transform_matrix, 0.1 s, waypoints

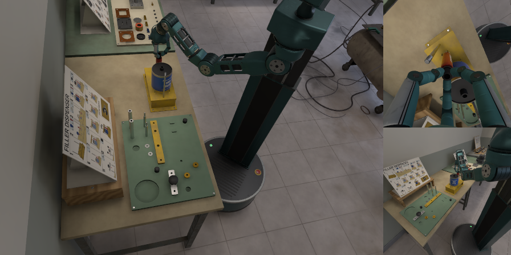R 74 -585 988, -2 0 -100, 32 95 0, 15, tips 0 -15 152, 14 8 152, -14 8 152. Base. Camera 1084 73 1974, -56 -22 -80, -51 85 13
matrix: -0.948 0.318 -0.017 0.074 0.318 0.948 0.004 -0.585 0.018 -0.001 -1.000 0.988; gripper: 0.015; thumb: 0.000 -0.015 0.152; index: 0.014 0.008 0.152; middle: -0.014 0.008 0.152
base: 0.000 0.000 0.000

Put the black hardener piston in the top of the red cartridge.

matrix: -0.948 0.318 -0.020 0.073 0.318 0.948 -0.005 -0.586 0.017 -0.011 -1.000 0.980; gripper: 0.000; thumb: 0.000 -0.005 0.147; index: 0.002 0.000 0.145; middle: -0.003 0.000 0.146
